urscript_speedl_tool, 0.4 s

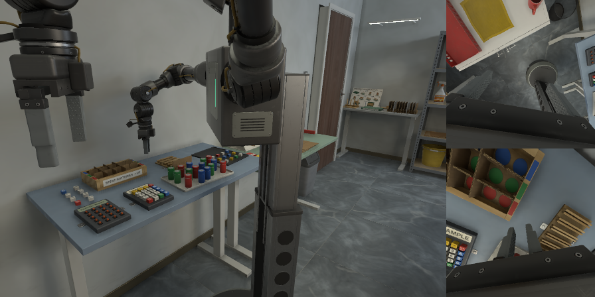R -387 420 1318, 0 100 0, -1 0 100, 22. L -227 111 375, 0 100 0, -18 0 98, 110. Base. Camera 545, 0 30 96, 100 -1 0

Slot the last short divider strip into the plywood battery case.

speedl(in_tool([-0.126, 0.046, 0.000, 0.00, 0.01, -0.70]), a=5) # right
rq_move(204) # right
speedl(in_tool([0.000, 0.000, 0.000, 0.00, 0.00, 0.00]), a=5) # left
rq_move(0) # left
set_base([0.000, 0.000, 0.000])
